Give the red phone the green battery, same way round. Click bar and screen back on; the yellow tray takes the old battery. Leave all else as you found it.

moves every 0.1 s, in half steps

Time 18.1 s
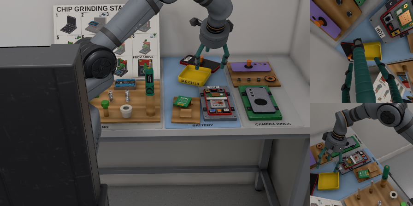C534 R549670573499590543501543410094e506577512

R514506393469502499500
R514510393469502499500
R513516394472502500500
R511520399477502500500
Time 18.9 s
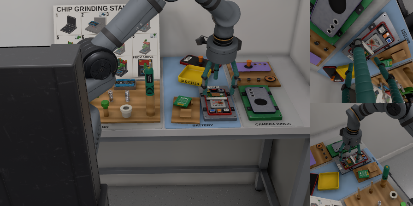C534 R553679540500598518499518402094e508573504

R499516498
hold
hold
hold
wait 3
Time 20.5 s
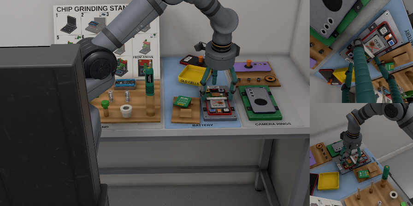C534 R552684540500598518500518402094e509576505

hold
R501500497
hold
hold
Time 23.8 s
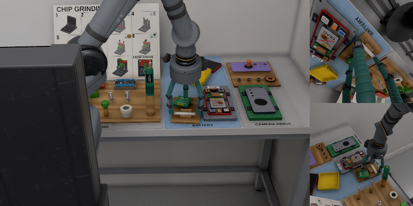C534 R523684520502598518489518402091e492560497

R547464501492546502500
R564472503489562504500
R575480503487574505500
R579490501488578507500
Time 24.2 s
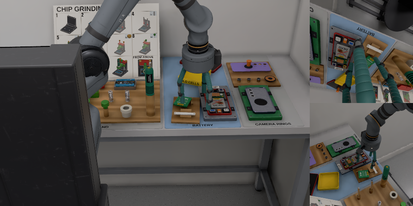C534 R536677520504600508447509416091e494562499

R577496502491576508500
R568506502492562507500
R554514501495542503500
R529520502498522501500
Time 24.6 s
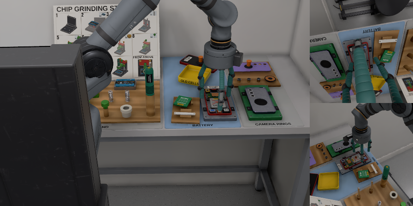C534 R550679520500600500415500448091e505571501

R511520503
R501514502
hold
hold
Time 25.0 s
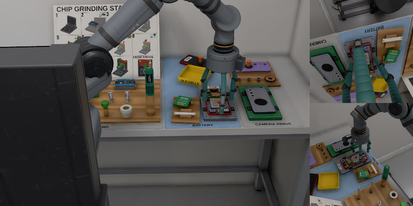C534 R551682520500600500413500450091e507573502

hold
hold
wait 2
R500508500498500501477
R502516499
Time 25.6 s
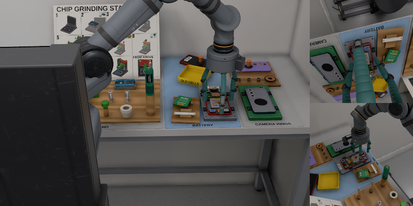C534 R551682520500600499413500450090e507574502

R503518501
R500514500
R500508500
R502506499500500500500
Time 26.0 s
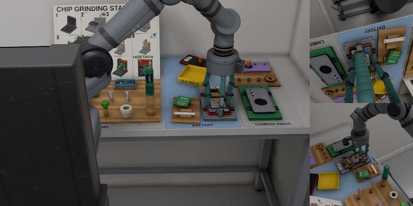C534 R551685521500600499413499450069e508575503

hold
hold
R502506499500500500490
hold
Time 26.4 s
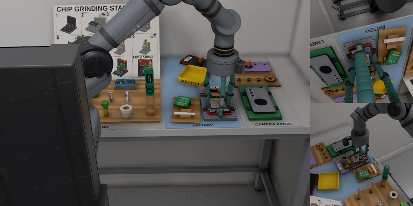C534 R551685521499600500413500450069e508575502

hold
hold
hold
R501506497497500499497
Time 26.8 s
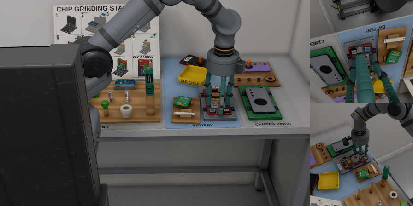C534 R552684521499600501413500450060e508575502

hold
R501496497497500499496
R500486500497500499509
R497472511
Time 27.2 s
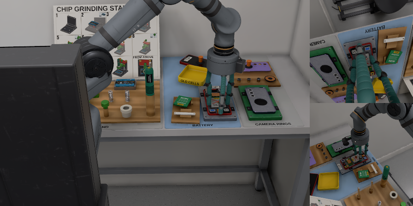C534 R552683521500600499413499450059e507574502

R491466528500498500500
R486468559500492500500
R480476585500488500500
R475484597500486500500
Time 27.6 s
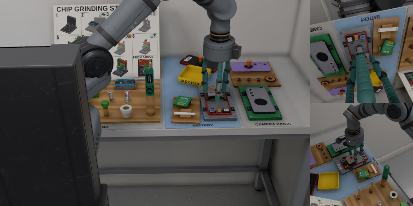C534 R549677533500600499416499446059e504573508

R474488603500486500500
R475494605502484499500
R475498605502484499500
R475502605503484501500
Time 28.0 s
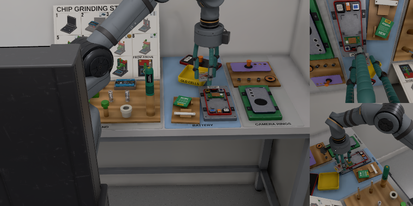C534 R543675555500600499423499436059e501580521

R474506600503486501500
R478512591502488499500
R484516576502492499500
R491520549
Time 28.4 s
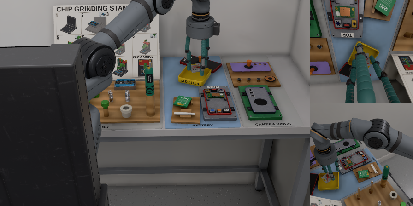C534 R538677575499600498429498430059e500594532

R499520519
R502514503
hold
R501500502
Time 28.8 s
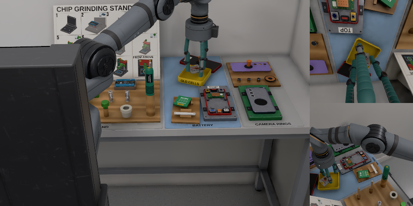C534 R538681578499600499429499429059e501598533

R501500502500498500500
hold
hold
hold
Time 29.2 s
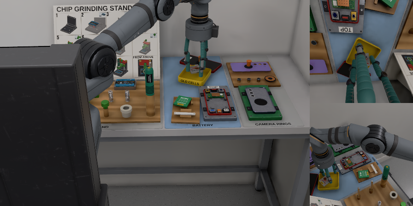C534 R538681578499600499430499429059e501598533

R499508498
R498518497
R496524498
R499526498502500499500
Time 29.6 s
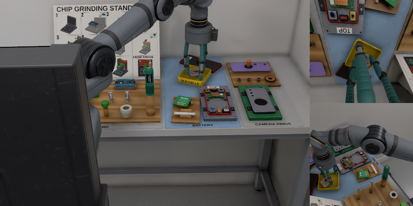C534 R537685577500600499430499429059e500599533

R500522500
R500516500
hold
R501502502
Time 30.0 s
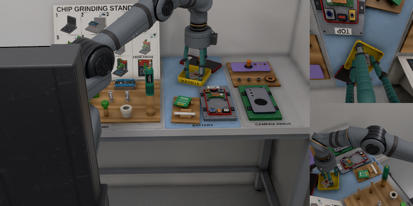C534 R537688577500600500430500429059e500599534

hold
hold
R500500500500500500510
R500500500500500500506
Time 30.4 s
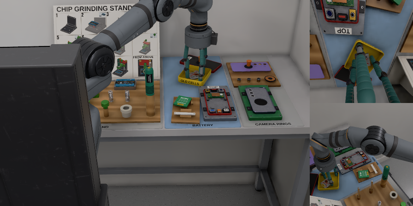C534 R538688577500600500430500429062e500599534

hold
hold
R500498500
R500488500
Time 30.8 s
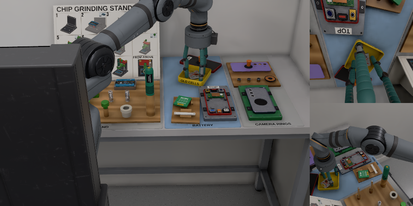C534 R538687577500600500430500429065e500599534

R499478498
R499468498
R498464492498496501500
R487464466499476503500
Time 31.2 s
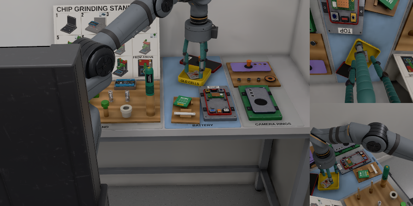C534 R537680576499600500433499426065e500596533

R477468435500452504500
R466472413501430506500
R463480404498416508500
R462490402495410507500
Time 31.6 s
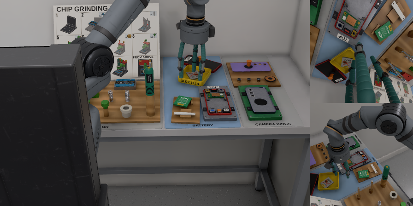C534 R530675557496600499481499402065e496576522

R463496404493408508500
R464502401493410508500
R465508398493414508500
R467516411492430507500
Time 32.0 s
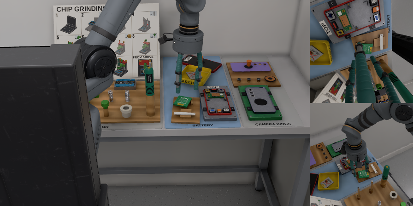C534 R522675536494600493546497411065e492564512

R475524432493450504500
R485528462495474503500
R496526486497492502500
R500516496
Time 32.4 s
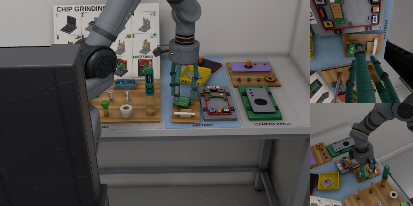C534 R519681529494599490561495421065e492563510

R500506500
hold
R500500500
hold
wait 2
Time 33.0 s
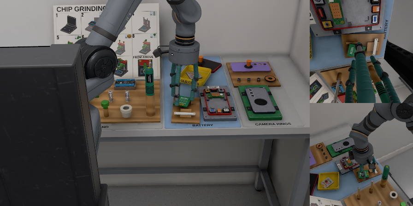C534 R519681529494599490560495420065e493564510

R500508500502500499505
R502516499
R502516499
R500512500501500502500
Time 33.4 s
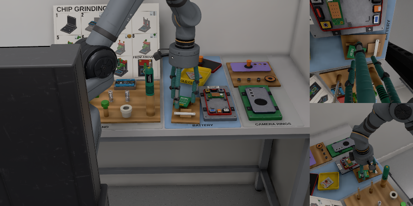C534 R519684529494599490560496420070e494565511

R500506500
hold
R500500500
hold
R500500500500500500487
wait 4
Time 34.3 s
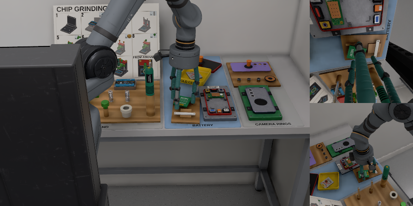C534 R519684529494599491560496420070e494565511

hold
hold
hold
hold
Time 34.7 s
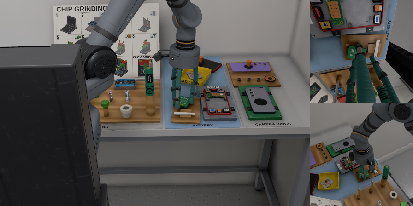C534 R519684529494599491560496420059e494565511

R500490500
R503478501500506500500
R513474502499528498500
R522476501499554498500
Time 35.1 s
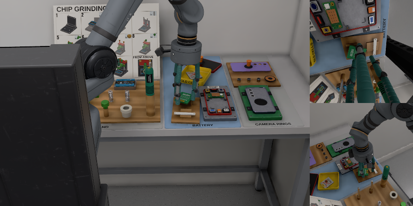C534 R521680529493599491548496412059e494564510

R530482504500572500500
R533486504500580500500
R533490504500584500500
R531492505502584499500
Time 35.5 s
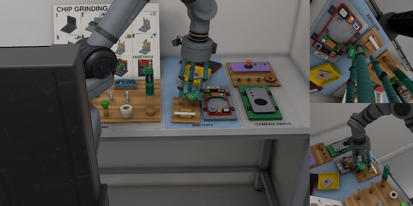C534 R528677530489599497488495401059e497566507

R531496505501584497500
R531496505499584498500
R531496505500584500500
R531498505500584500500
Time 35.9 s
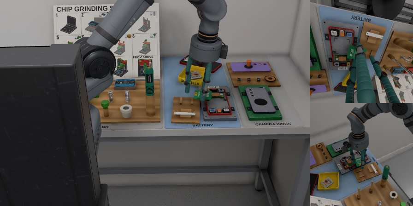C534 R535676531489599503431495428059e501568505

R530500504499584498500
R530498504499584498500
R531498505502584499500
R534500506502584499500
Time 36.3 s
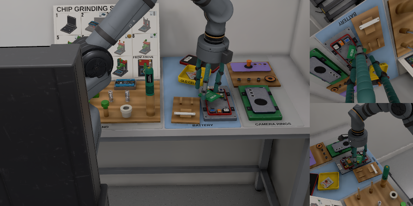C534 R542676532493599509401494485059e502569504

R537504504500584500500
R538506506499582498500
R535508505499572498500
R530510504500558500500
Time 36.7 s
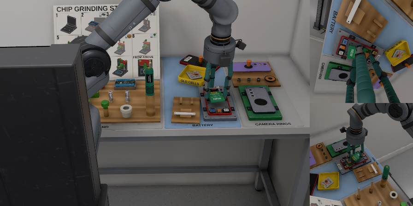C534 R550678533498599510409494541059e504573504

R519518501500534500500
R508520502
R501514502
hold
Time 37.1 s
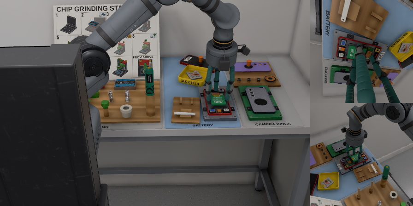C534 R552681533499599510413494550059e506576505

R499502498
hold
R500500500
R500498500500502500500
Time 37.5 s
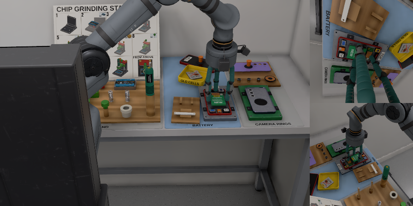C534 R551681533500599510413494550059e506576505

hold
R500500500
hold
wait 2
R500508500502498499500
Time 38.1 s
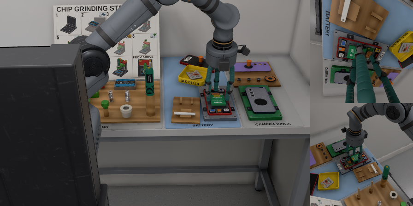C534 R552681533500599510414494550059e506576505

R500514500502498496500
R500516500
R500512500
hold
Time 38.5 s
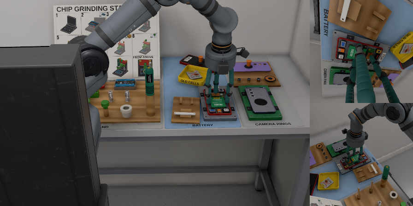C534 R552684533501599511413495550059e506577505

hold
R500508500500500500533
hold
hold
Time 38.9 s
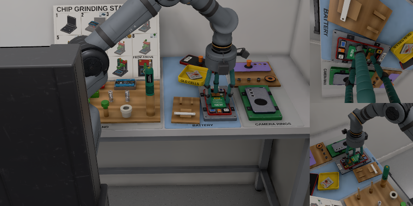C534 R552684533501599511413495550070e506577505

R497504499
hold
hold
hold
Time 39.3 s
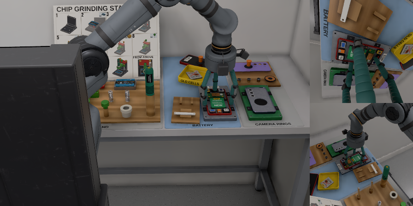C534 R551685533501599511413495550092e506577505

hold
hold
hold
R500490500500500500503
R496480498500500500503
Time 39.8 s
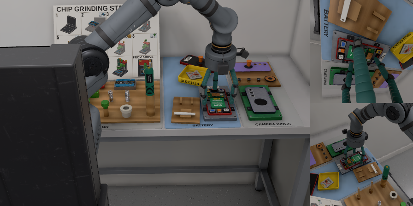C534 R551683533501599511413495550095e506576505

R478474490500502500500
R454474480503504501500
R433476472504506500500
R420482465505508501500
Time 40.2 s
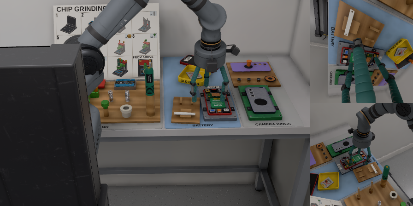C534 R540678528502599514415494553095e497568502

R415492461505508501500
R418500462505508501500
R435510471504506502500
R454518480502504503500
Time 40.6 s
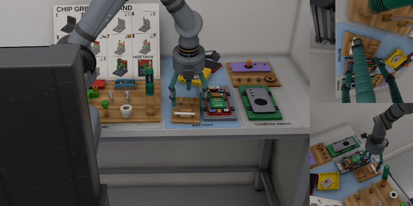C534 R524678521503598518418492557095e485561497

R478522490
R494520497
R497514499
R500508500
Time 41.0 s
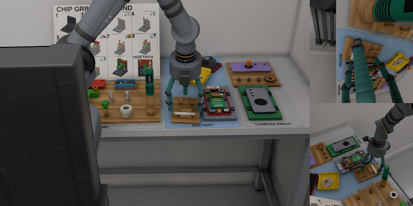C534 R522682520502598518419491557095e486562497

hold
hold
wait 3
R500506500
R499514498499502503500
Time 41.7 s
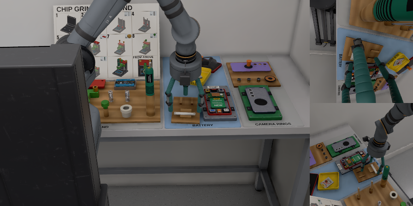C534 R523683520502598518419491557095e487562497

R499516498
R500512500
R500506500
R500502500
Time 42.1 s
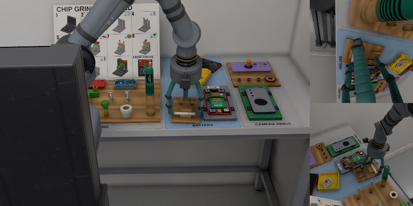C534 R522685520501598518419490558095e489564498

hold
hold
R500500500500500500486
R501500497
hold
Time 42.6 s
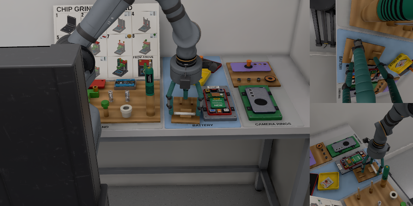C534 R522685520501598518419490558086e489564498

hold
hold
R500498500
R501490502500500500496
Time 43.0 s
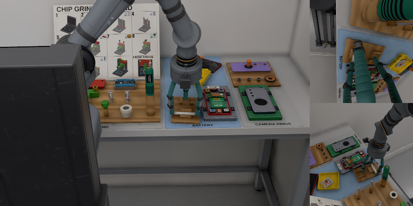C534 R522685520501598518419490558084e489564498

R506480506
R523472519500498500500
R544470532500494500500
R562476543500494500500
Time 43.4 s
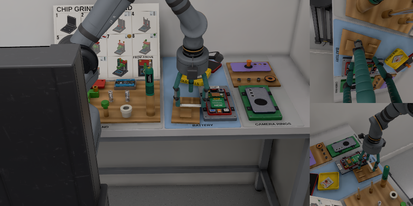C534 R529679525500598517418490556084e489563499

R573484550500492500500
R579490556502492499500
R578496555502492499500
R568504546502494499500
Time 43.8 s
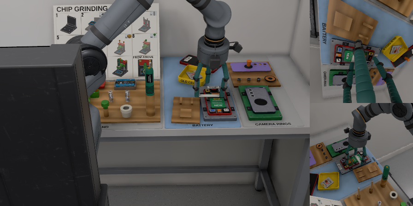C534 R546677536498599516415490551084e500570504

R554512538503496498500
R532516523
R512518509
R501512502501500497500
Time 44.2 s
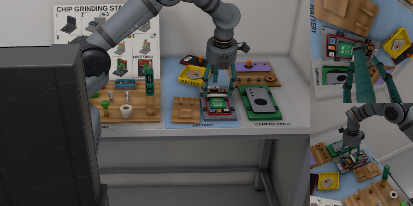C534 R552681540499598518414490550084e507577506

R500506500
R500502500
hold
hold
hold
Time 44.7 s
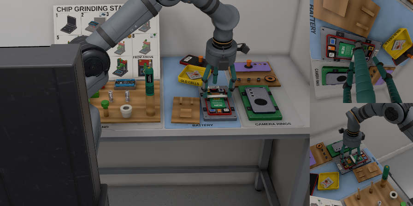C534 R552681540499598518414490550084e506577506

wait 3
R500504500500498500500
R500510500
R500512500
R500512500
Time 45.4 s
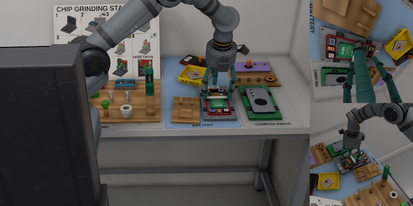C534 R552683540499598518413490549084e507578506

R498516501
R500520500
R500528500
R500532500
